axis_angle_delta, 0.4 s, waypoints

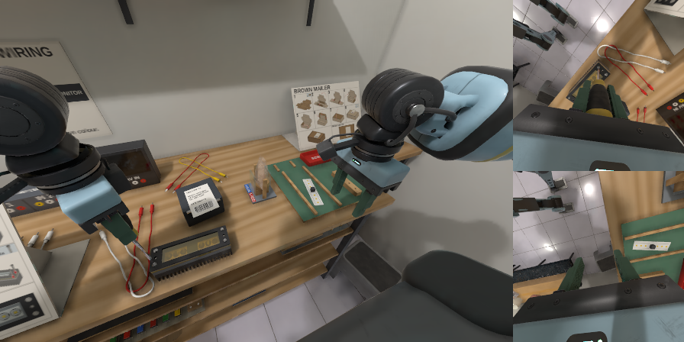R 354 -302 191, 0 0 -100, 100 -1 0, 55. L 431 126 206, 0 -1 -100, 87 49 0, 29. Base. Head -21 39. Camera 193 -31 472, 72 -28 -63, -36 -93 0

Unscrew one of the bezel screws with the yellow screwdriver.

left position: -0.1 0.1 -1.6; gripper: 0.0
base: 0.0 0.0 0.0
